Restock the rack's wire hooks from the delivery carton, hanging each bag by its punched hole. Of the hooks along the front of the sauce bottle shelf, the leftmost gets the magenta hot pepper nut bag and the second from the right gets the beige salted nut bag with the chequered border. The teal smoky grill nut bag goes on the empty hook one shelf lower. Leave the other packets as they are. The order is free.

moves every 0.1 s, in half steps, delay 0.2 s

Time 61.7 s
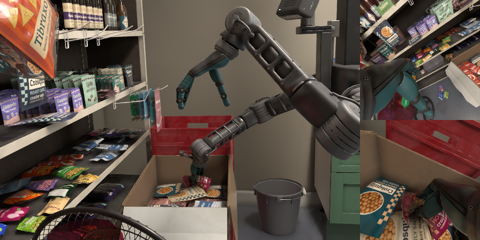C512 R506669697479598503517501599000t515535624i522550625m504551626r488568621e588589704 L512544511500600500600500492096t515512623i521394624m504394625r487393622e582552456

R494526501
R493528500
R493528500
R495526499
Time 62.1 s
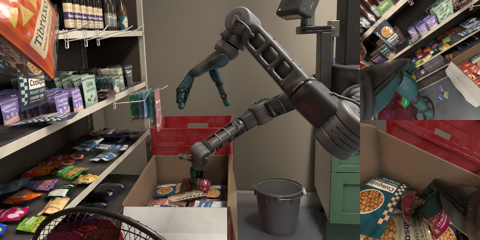C512 R504674697479598503517501599000t515535624i522550625m504551626r488568621e587591701 L512544511500600500600500492096t515512623i521394624m504394625r487393622e582552456

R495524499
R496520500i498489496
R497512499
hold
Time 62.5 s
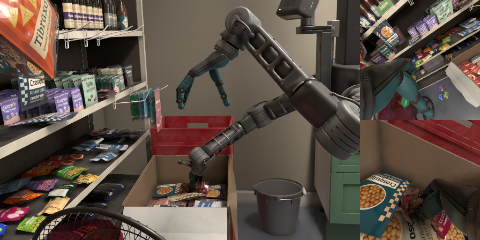C512 R503680697480598503517501599000t515535624i521550625m504551626r488568621e586593699 L512544511500600500600500492096t515512623i521394624m504394625r487393622e582552456

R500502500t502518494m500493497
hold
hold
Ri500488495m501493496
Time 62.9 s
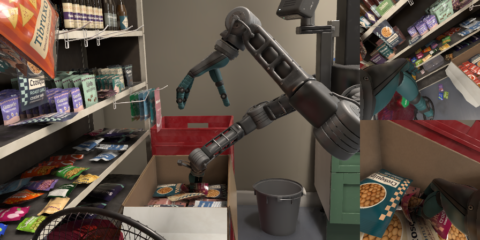C512 R503680697479598503517501599000t515536624i520551625m503551626r488568621e586594698 L512544511500600500600500492096t515512623i521394624m504394625r487393622e582552456

hold
Rt502512496i500494498m501499499r500503501
Rt500492501i500516502m500519502r499513502
R499498498t500470501i500536501m500536501r500521502
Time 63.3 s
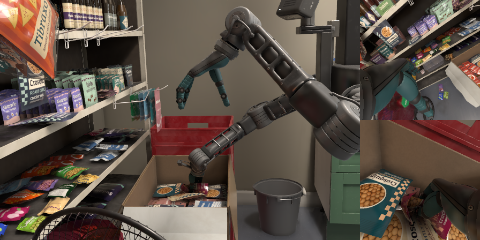C512 R503680697479598503517501599000t515536624i521551626m503551626r488568621e586594698 L512544511500600500600500492096t515512623i521394624m504394625r487393622e582552456

Rt500464501i500539500m501538500
Rt500465498i500526498m501525498r500515499
Rt500475496i500513498m501512498
Rt500482496
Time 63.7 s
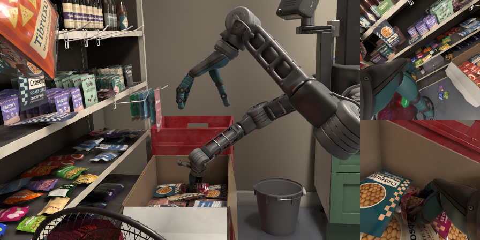C512 R503680697479598503517500599070t515505625i521589626m504590627r488590623e586594698 L512544511500600500600500492096t515512623i521394624m504394625r487393622e582552456

hold
Rt500494498
Rt500499499
R498500497t500501500
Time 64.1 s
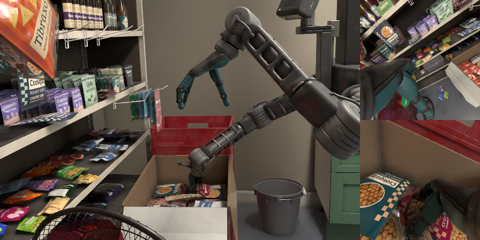C512 R503680697479598503517501599089t515490622i521594625m504594625r488595622e586594698 L512544511500600500600500492096t515512623i521394624m504394625r487393622e582552456

Rt499503501
R501498497t500504501
R501498497t500504501
Rt500504500
